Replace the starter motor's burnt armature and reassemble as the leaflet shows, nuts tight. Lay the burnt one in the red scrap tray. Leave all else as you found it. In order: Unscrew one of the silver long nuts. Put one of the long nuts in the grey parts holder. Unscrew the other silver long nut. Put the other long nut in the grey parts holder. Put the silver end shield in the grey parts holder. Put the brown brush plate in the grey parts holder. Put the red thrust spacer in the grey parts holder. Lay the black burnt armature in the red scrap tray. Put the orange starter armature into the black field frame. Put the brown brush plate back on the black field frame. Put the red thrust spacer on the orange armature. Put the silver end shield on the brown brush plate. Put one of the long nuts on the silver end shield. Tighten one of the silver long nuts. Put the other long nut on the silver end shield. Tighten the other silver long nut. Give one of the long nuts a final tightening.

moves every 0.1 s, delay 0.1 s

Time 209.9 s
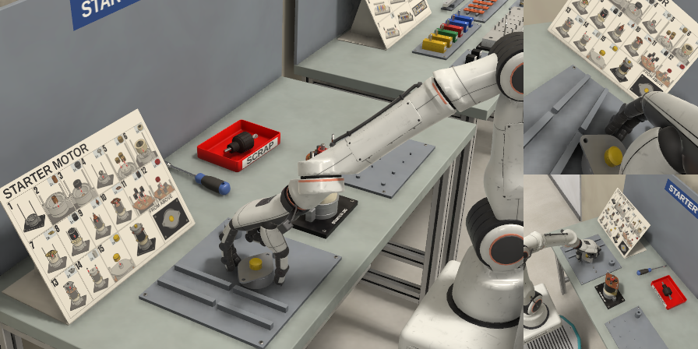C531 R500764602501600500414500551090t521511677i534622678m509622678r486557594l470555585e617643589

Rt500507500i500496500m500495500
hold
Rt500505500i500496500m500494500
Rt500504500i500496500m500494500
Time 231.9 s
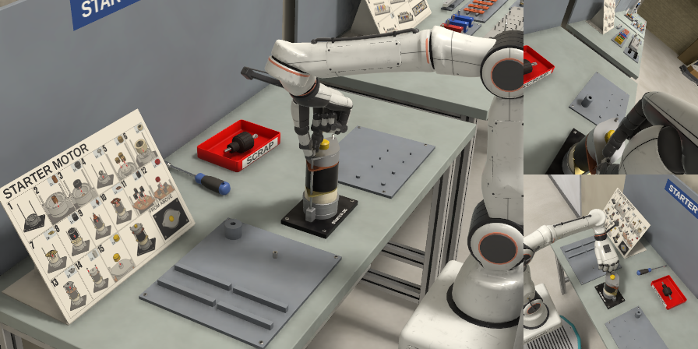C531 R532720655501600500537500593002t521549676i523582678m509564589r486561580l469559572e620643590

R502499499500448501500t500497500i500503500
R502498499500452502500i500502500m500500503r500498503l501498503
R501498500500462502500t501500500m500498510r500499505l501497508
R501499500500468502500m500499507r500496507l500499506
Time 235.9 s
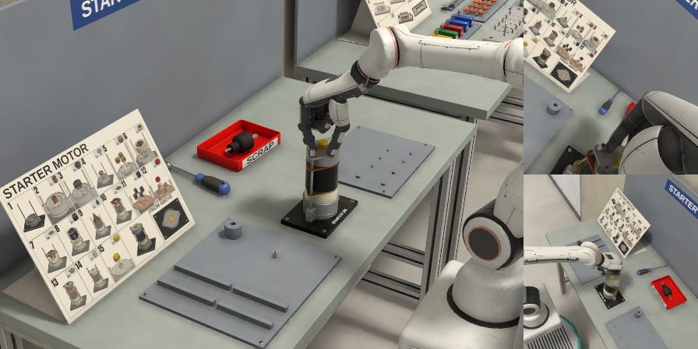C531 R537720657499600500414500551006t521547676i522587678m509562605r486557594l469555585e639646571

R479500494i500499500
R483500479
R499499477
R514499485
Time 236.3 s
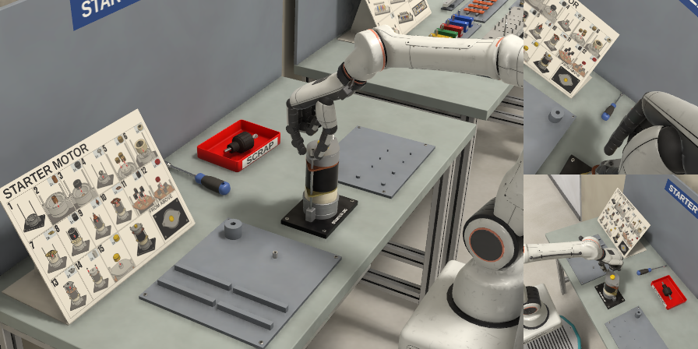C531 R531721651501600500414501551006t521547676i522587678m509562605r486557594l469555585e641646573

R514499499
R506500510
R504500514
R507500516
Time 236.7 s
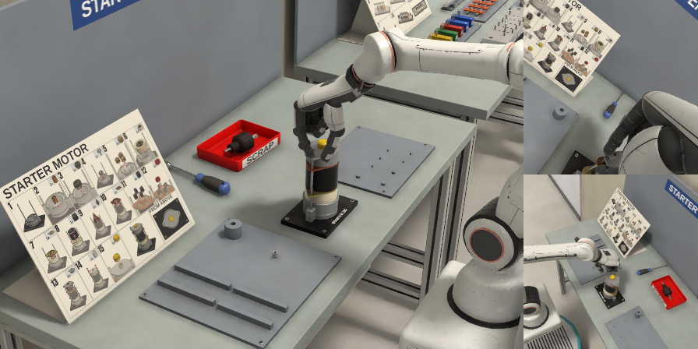C531 R534720651499600499414500551006t521547676i523587678m509562606r486557594l469555585e641647571

R513500515
R512500509i499494499
R499500508i500494499
R485500508
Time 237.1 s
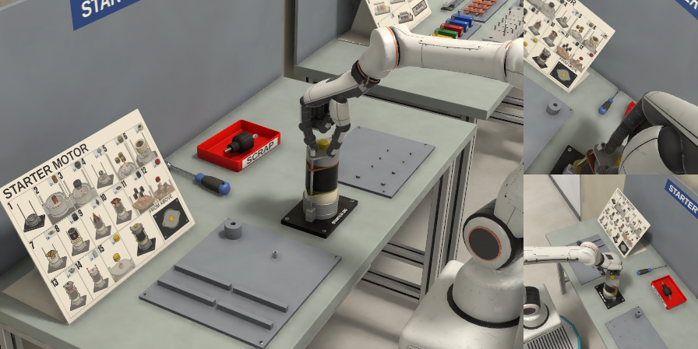C531 R537720657500600500414500551006t521547676i522586678m509562606r486557594l469555585e639646571

R479500495i500500499
R483500479i500501500
R500499477
R514499485
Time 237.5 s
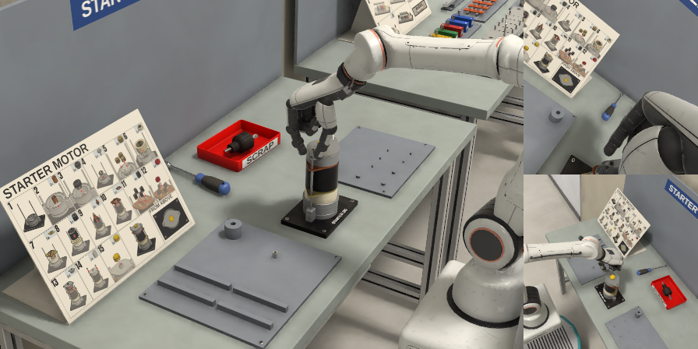C531 R531721651501600500414501551006t521547676i522586678m509562606r486557594l469555585e641646573

R514499499
R507500510
R503500514
R507500516
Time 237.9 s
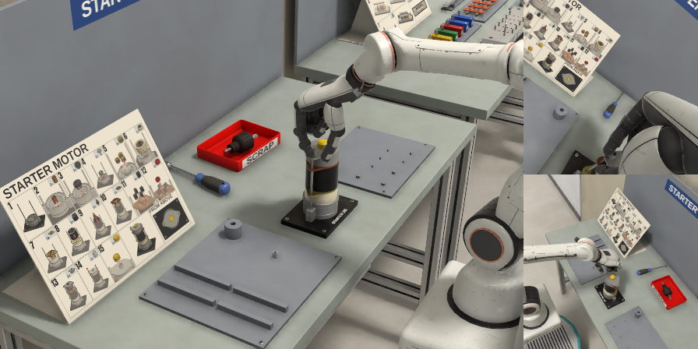C531 R534721651499600499414500551005t521547676i524585678m509562606r486557594l469555585e641647571

R512500516i498502500
R513500511i498495499
R500500509i499494498
R485500508i500497499
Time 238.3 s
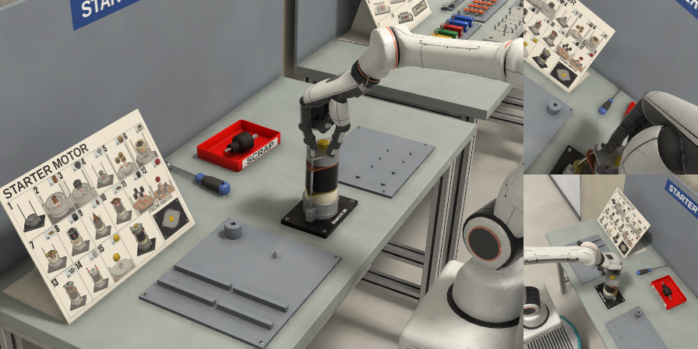C531 R537720657499600500414500551006t521547676i522587678m509562606r486557594l469555585e639646571

R479501494i500499500
R484500479
R500499477i500501500
R514499485
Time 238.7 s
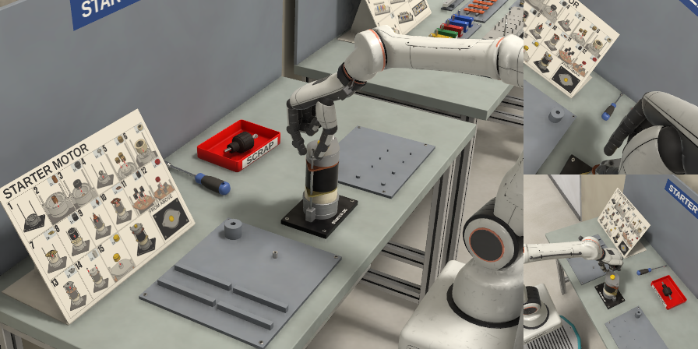C531 R531721651501600500414501551006t521547676i522586678m509562606r486557594l469555585e641646573

R513499499
R506499510
R504500514
R507500516
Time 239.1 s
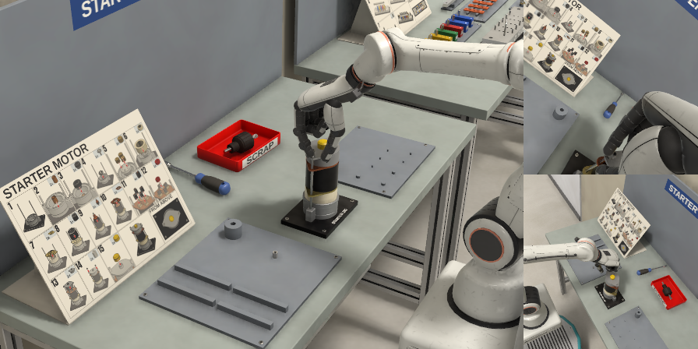C531 R534721651499600499414500551005t521547676i524584677m509562606r486557594l469555585e641647571

R512500516
R514500516i497500500
R501500511i499494499
R487500510i499497500
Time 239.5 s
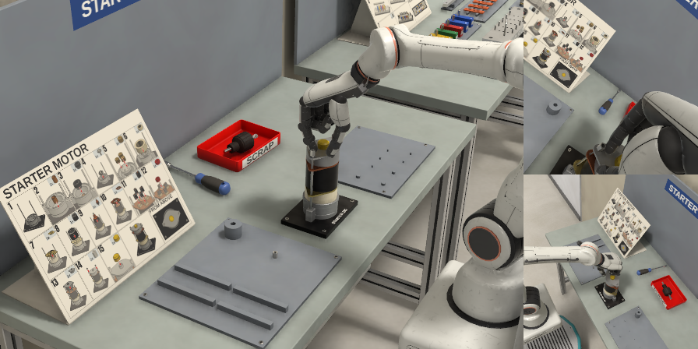C531 R537720657499600500414500551006t521547676i522587678m509562605r486557594l469555585e639646571

R487500507i500499500
hold
hold
hold
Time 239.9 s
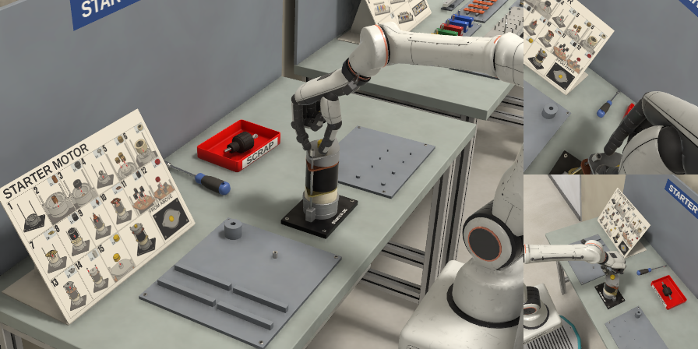C531 R533721659500600500414500551006t521547676i522586678m509562605r486557594l469555585e637645574

hold
hold
R493500488
R488500475
R499500476
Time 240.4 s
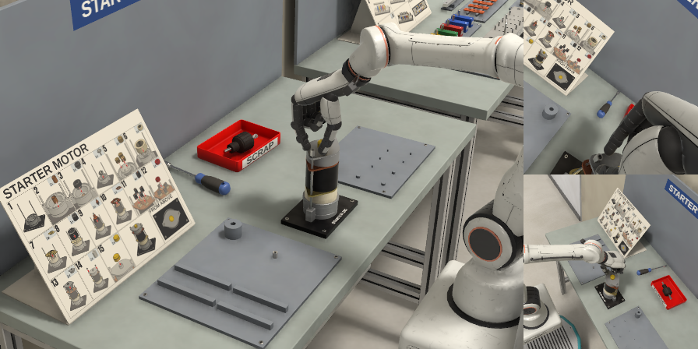C531 R531721655500600500414500551006t521547676i522586678m509562606r486557594l469555585e639646574

R513499485
R513499499
R506500510
R503500515
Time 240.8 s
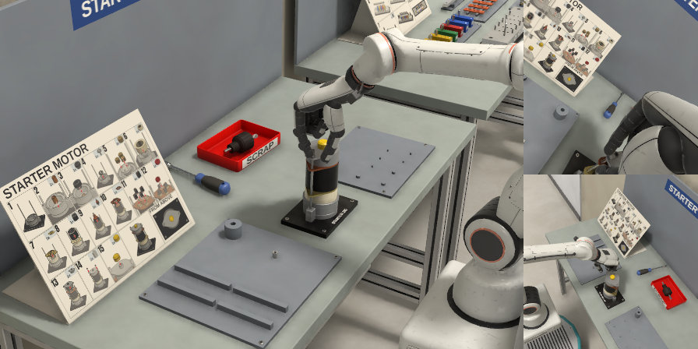C531 R534720650500600500414499551006t521547676i522586678m509562606r486557594l469555585e643647570

R507500516
R513500515
R513501511
R499500509i500494498
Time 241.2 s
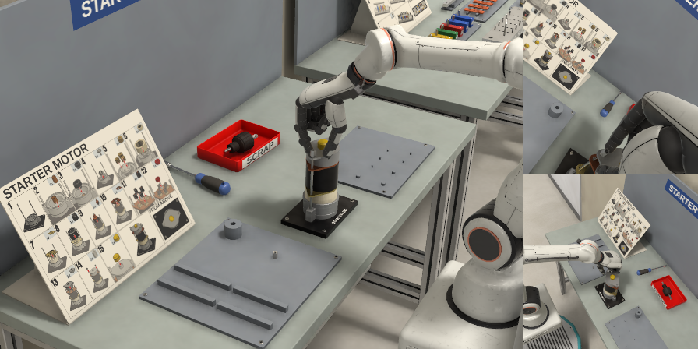C531 R536721655500600500414500551008t521547676i521591679m509562606r486557594l469555585e640647570

R484500508i500497499
R479500494i500499500
R484500479
R500499477i500501500
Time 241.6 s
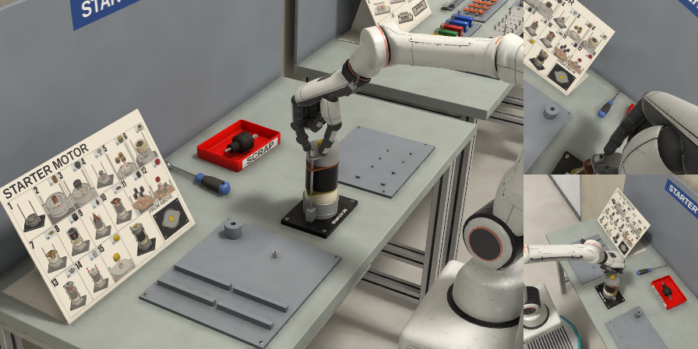C531 R531721655500600499414501551006t521547676i522586678m509562606r486557594l469555585e639646574

R514499485
R513499499
R506500510
R504500514
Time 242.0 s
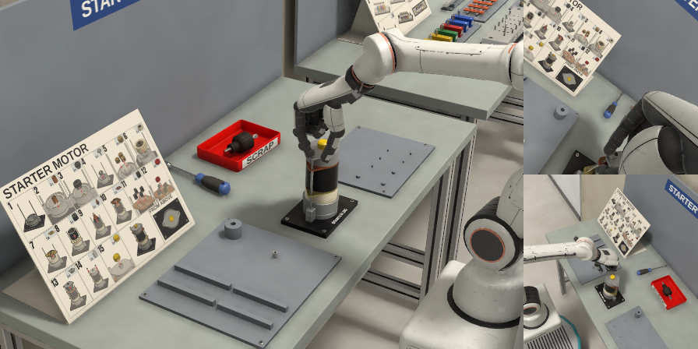C531 R534721650500600500414500551005t521547676i523585678m509562606r486557594l469555585e642647571

R507500516
R512500516
R514500512i498496499
R500500509i499495499
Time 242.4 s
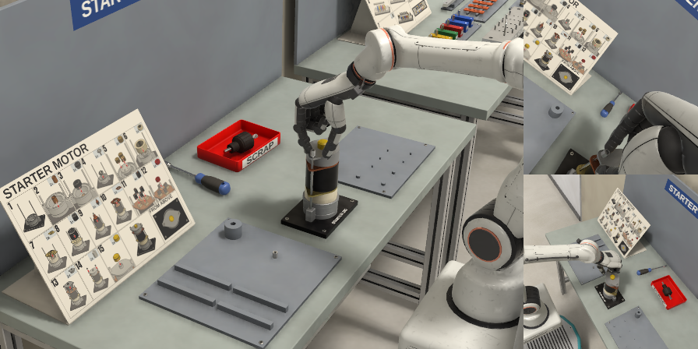C531 R537721656500600500414500551008t521547676i522590679m509562606r486557594l469555585e640647570

R485500508
R479500494i500499500
R483499479
R499499477
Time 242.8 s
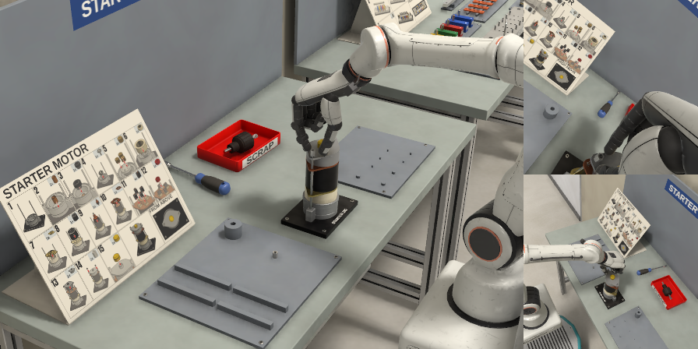C531 R531721655500600499414501551006t521547676i522586678m509562605r486557594l469555585e639646574

R514500485
R514499499
R507499510
R504500514
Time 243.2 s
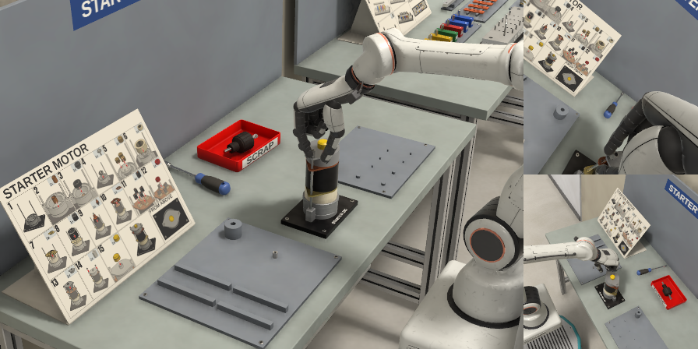C531 R534721650500600500414500551006t521547676i522586678m509562605r486557594l469555585e643647571

R507500516
R512500515
R513500510i499494499
R500500509i500494499
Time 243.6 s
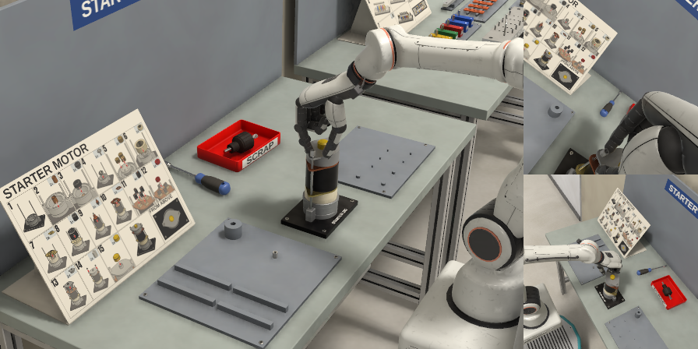C531 R537721656500600500414500551008t521547676i522590679m509562606r486557594l469555585e640647570

R485500508
R479500494i500500499
R483499479i500501500
R499499477
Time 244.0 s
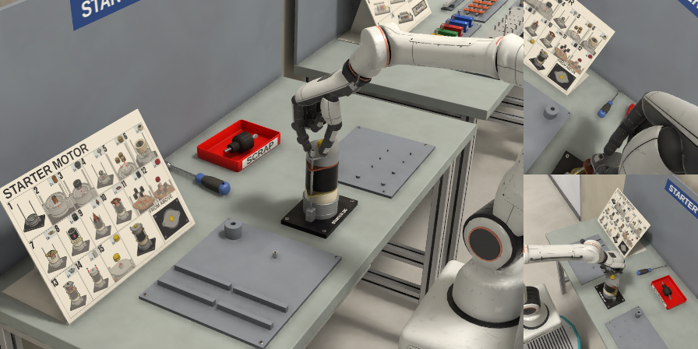C531 R532721656500600499414501551005t521547676i522585678m509562606r486557594l469555585e638645574

R514500485
R514499499
R506499511
R503500515
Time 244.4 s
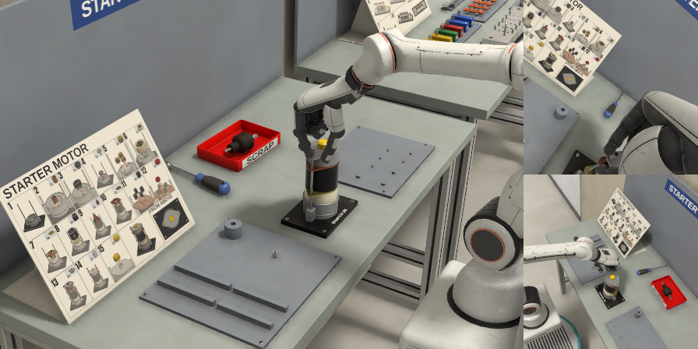C531 R534720650500600500414500551005t521547676i523585678m509562606r486557594l469555585e642647571

R507500516
R513500516
R514500513i498497499
R500500509i499494498
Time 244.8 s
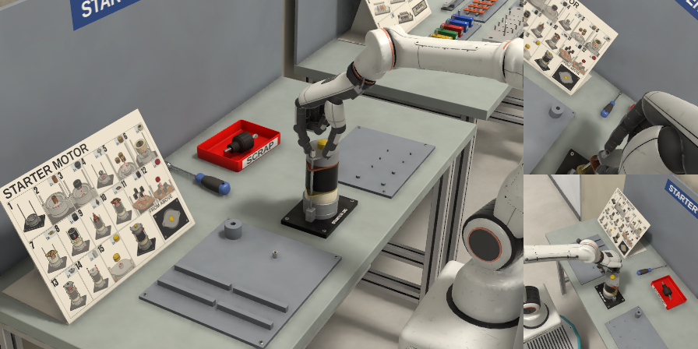C531 R537721656500600500414500551008t521547676i522590679m509562606r486557594l469555585e640647570

R485500508
R480501494i500499500
R483500479
R500499477
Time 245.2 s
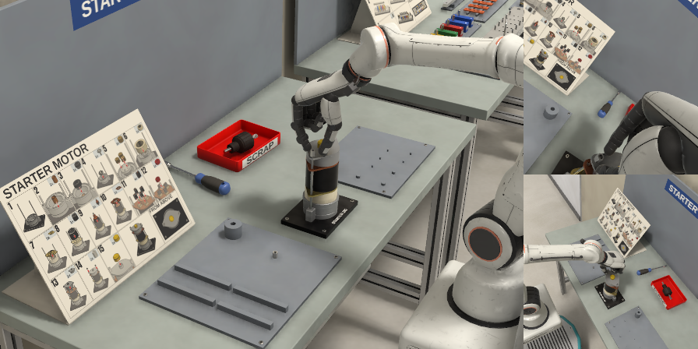C531 R531721655500600499414501551006t521547676i522586678m509562606r486557594l469555585e639646574

R514499485
R514499499
R507500510
R504500515
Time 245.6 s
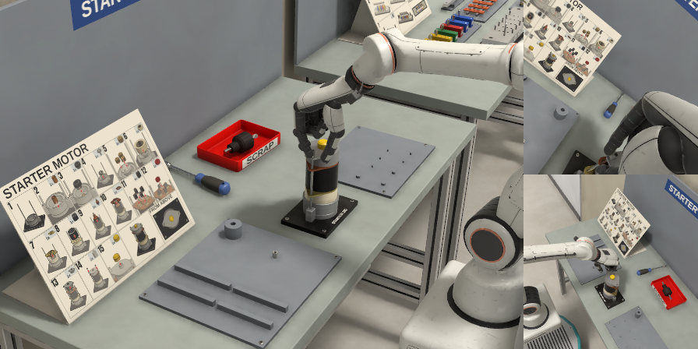C531 R534721650500600500414499551006t521547676i522586678m509562606r486557594l469555585e643647571

R507500516
R512500516i498503500
R515500517
R502500513i499494498
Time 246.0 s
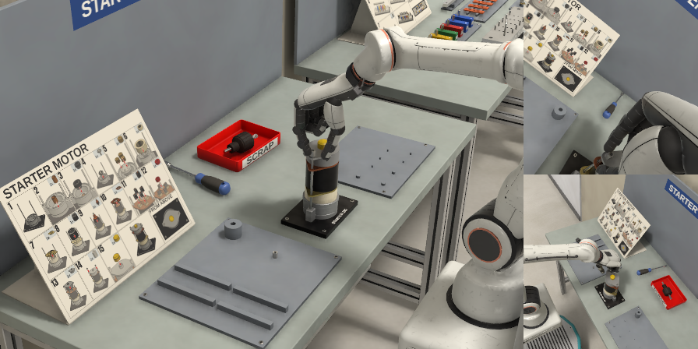C531 R536721655500600500414500550008t521547676i522591679m509562606r486557594l469555585e640647570

R487499510i499497499
R487500507i500499500
hold
hold
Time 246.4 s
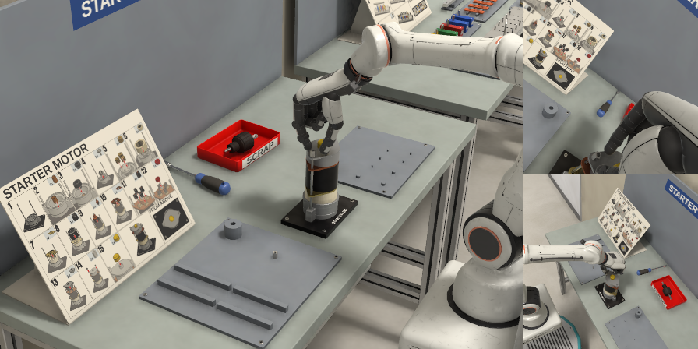C531 R533721659500600499414501551006t521547676i522587678m509562605r486557594l469555585e637645574

hold
hold
R492500488
R487500476
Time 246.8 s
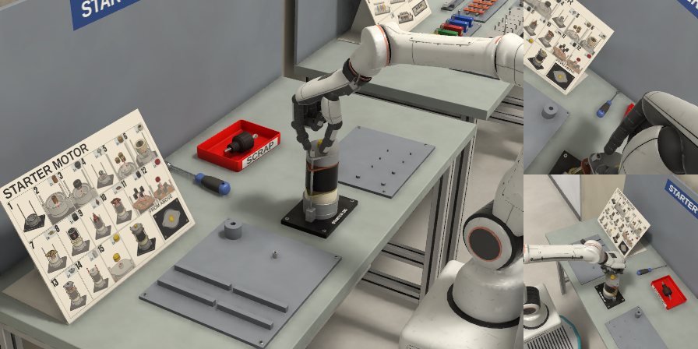C531 R533721658500600500414500551006t521547676i522586678m509562605r486557594l469555585e638645574

R499500476
R514499485
R514499499
R507500510
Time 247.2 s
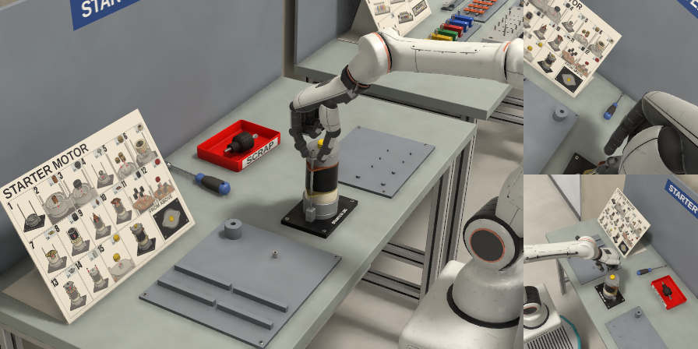C531 R534720650500600501414500551006t521547676i522586678m509562605r486557594l469555585e643647570

R504500514
R507500516
R512500516
R514501513i498495499
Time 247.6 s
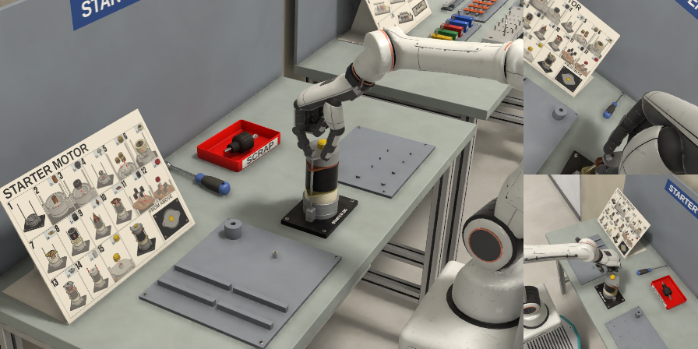C531 R535720654500600500414500550009t521547676i522592679m509562606r486557594l469555585e640647570

R500500509i499494499
R484500508i500497499
R479500494i500499500
R484500479
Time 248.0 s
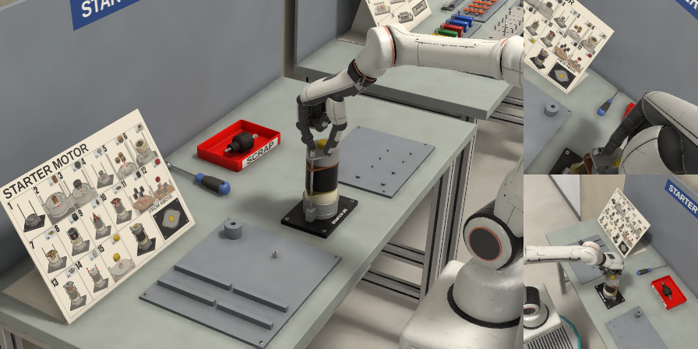C531 R533721658500600500414500551005t521547676i522585678m509562606r486557594l469555585e638645574

R500499477i500501500
R514499485
R513499499
R506500510
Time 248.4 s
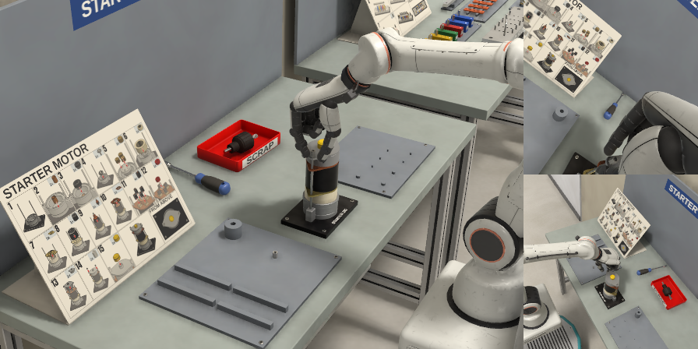C531 R534721650500600501414500551005t521547676i522585678m509562606r486557594l469555585e643647571

R504500515
R507500516
R512500516i497504501
R515500517i497505502
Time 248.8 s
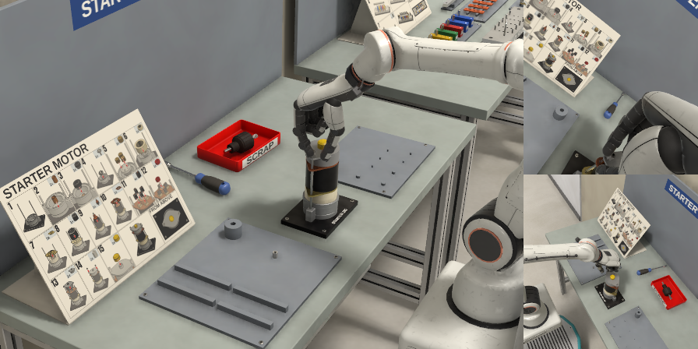C531 R534721651499600498414500550004t521547676i525583677m509562606r486557594l469555585e641647571

R505500522
R494501524i495502501
R486502503
R483500479i499498499
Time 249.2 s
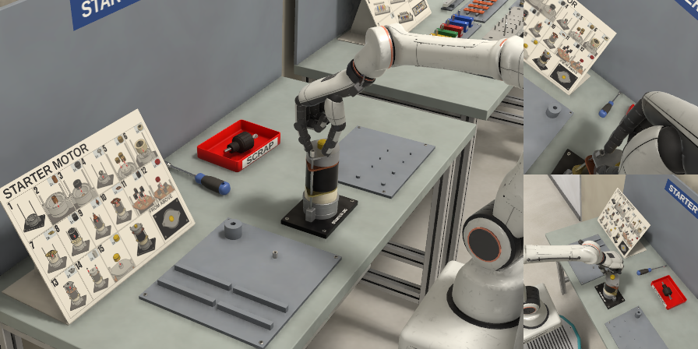C531 R534721658500600499414500551007t521547676i521589679m509562606r486557594l469555585e638645574

R499499476i500498499
R514499485
R513499499
R506500510
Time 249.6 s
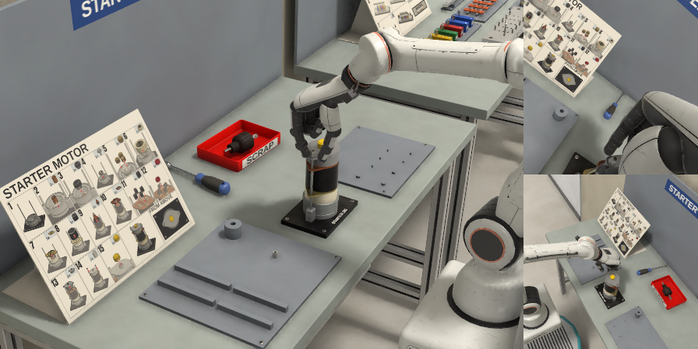C531 R534720650500600500414500551006t521547676i522587679m509562606r486557594l469555585e643647571

R504500515
R508500516i499499499
R513500514
R512500509i500493498
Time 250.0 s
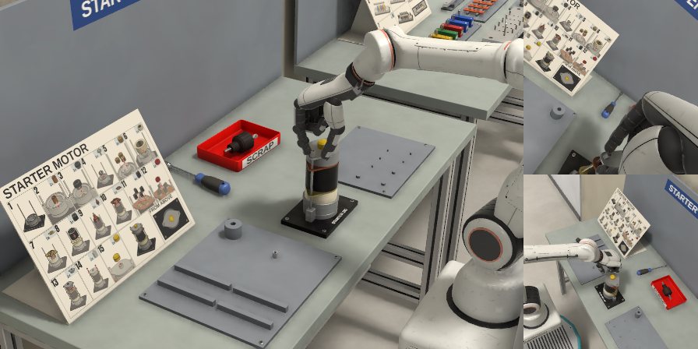C531 R536721655500600500414500551008t521547676i521591679m509562606r486557594l469555585e640647570

R499500509i501493498
R484500508
R479500495i500500501
R483500479
